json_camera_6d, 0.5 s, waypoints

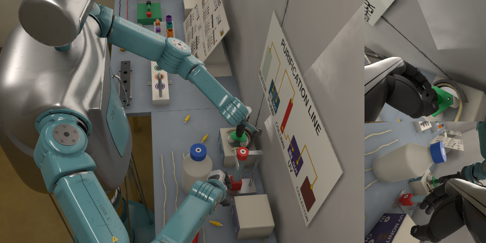R 131 219 1077, 46 57 68, 0 -77 64, 36, tips 15 21 125, 21 72 126, 4 71 125. L 207 27 1278, -1 64 77, -39 71 -59, 25, tips 16 -26 125, 21 -68 125, 4 -66 125. Base. Camera 1146, 1 -64 -77
{"right": {"position": [0.131, 0.219, 1.077], "rotation": [-0.887, 0.292, 0.359, 0.005, -0.769, 0.639], "gripper": 0.036, "thumb": [0.015, 0.021, 0.125], "index": [0.021, 0.072, 0.126], "middle": [0.004, 0.071, 0.125]}, "left": {"position": [0.207, 0.027, 1.278], "rotation": [0.921, 0.306, -0.241, -0.389, 0.706, -0.592], "gripper": 0.025, "thumb": [0.016, -0.026, 0.125], "index": [0.021, -0.068, 0.125], "middle": [0.004, -0.066, 0.125]}, "base": [0.000, 0.000, 0.000]}

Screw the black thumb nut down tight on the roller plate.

{"right": {"position": [0.131, 0.219, 1.077], "rotation": [-0.887, 0.292, 0.359, 0.005, -0.769, 0.639], "gripper": 0.036, "thumb": [0.015, 0.021, 0.125], "index": [0.021, 0.072, 0.126], "middle": [0.004, 0.072, 0.125]}, "left": {"position": [0.207, 0.028, 1.279], "rotation": [0.578, 0.629, -0.520, -0.816, 0.437, -0.378], "gripper": 0.008, "thumb": [0.016, -0.041, 0.121], "index": [0.021, -0.060, 0.123], "middle": [0.004, -0.062, 0.124]}, "base": [0.000, 0.000, 0.000]}
